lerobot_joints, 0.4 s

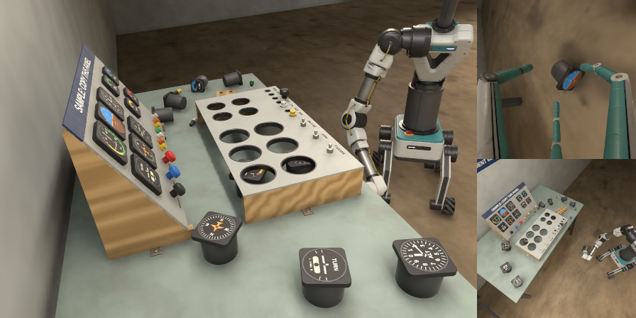R joints 42 22 -47 64 18 -104 -10, 387 -385 133, -55 -50 -67, 48 47 -74, 113, tips 0 -63 200, 54 31 200, -54 32 200. Torso joints 19. Base. Camera 1992 -266 1392, -79 -31 -53, -32 94 -8
{"j1.pos": 41.6, "j2.pos": 22.2, "j3.pos": -47.4, "j4.pos": 64.2, "j5.pos": 18.5, "j6.pos": -104.4, "j7.pos": -9.7, "grip.pos": 64, "thumb_x.pos": 0.0, "thumb_y.pos": -62.8, "thumb_z.pos": 199.6, "index_x.pos": 54.3, "index_y.pos": 31.3, "index_z.pos": 199.9, "middle_x.pos": -54.3, "middle_y.pos": 31.5, "middle_z.pos": 199.9, "t1.pos": 18.8, "forward.pos": 0.0, "left.pos": 0.0, "turn_left.pos": 0.0}

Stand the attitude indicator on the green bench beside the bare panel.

{"j1.pos": 43.0, "j2.pos": 20.1, "j3.pos": -48.8, "j4.pos": 56.9, "j5.pos": 18.3, "j6.pos": -99.5, "j7.pos": -9.5, "grip.pos": 65, "thumb_x.pos": 0.0, "thumb_y.pos": -62.6, "thumb_z.pos": 199.6, "index_x.pos": 54.8, "index_y.pos": 31.8, "index_z.pos": 199.8, "middle_x.pos": -54.6, "middle_y.pos": 31.8, "middle_z.pos": 199.9, "t1.pos": 18.8, "forward.pos": 0.1, "left.pos": 0.1, "turn_left.pos": 0.0}
